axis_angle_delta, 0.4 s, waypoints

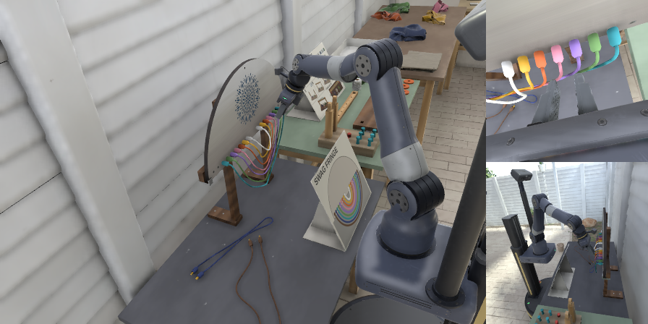R 578 -277 359, 44 0 -90, -1 -100 -1, 23. Base. Camera 28 868 1040, 45 -69 -57, -87 -48 -10

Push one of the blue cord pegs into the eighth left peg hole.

position: -2.0 13.4 -5.2; rotation: -0.07 -0.16 0.98 0.8
base: 0.0 0.0 0.0
